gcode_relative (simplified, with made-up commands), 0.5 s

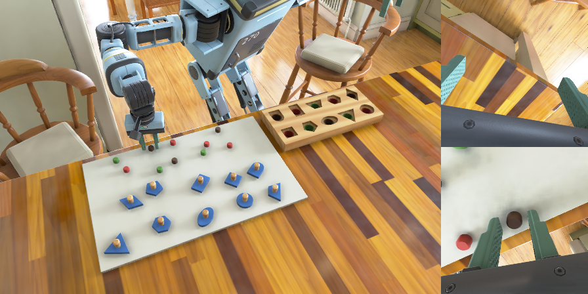R 255 -667 33, 0 1 -100, -60 -80 -1, 31. L 487 291 246, 0 0 -100, 0 100 0, 110. Base. Camera 951 -1018 853, -49 46 -74, 69 73 0

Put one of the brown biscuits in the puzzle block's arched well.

T1 G91 G1 X-0.1 Y0.7 Z10.5 A0.0 B0.0 C0.0 S14.6
